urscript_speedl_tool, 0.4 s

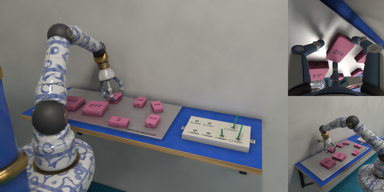R -166 553 1285, 25 96 -11, 90 -28 -35, 84, tips 0 -42 146, 48 24 146, -48 24 146. Base. Camera 584, 0 40 92, 100 0 0

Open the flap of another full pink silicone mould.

speedl(in_tool([0.000, -0.005, -0.025, 0.32, 0.00, 0.00]), a=5)
rq_move(128)
set_thumb([0.000, -0.004, 0.000])
set_index([0.005, 0.002, 0.000])
set_middle([-0.006, 0.003, 0.000])
set_base([0.000, 0.000, 0.000])
